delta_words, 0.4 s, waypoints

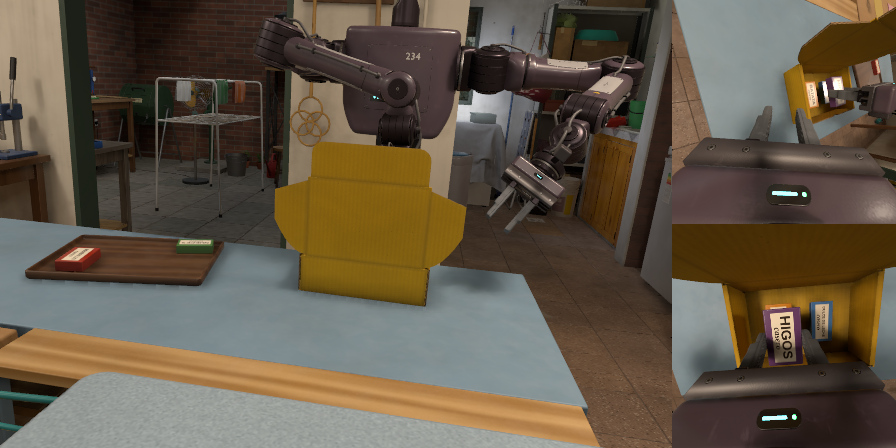R 119 285 1010, -5 97 -25, -98 0 19, 49. L 337 242 986, -64 72 -27, -75 -50 42, 33. Base. Camera 1200, 1 26 96, 100 -6 0

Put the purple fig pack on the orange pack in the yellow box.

R right 11 near 3 cw 1 close 3 L left 1 tipaway 0 B500500500
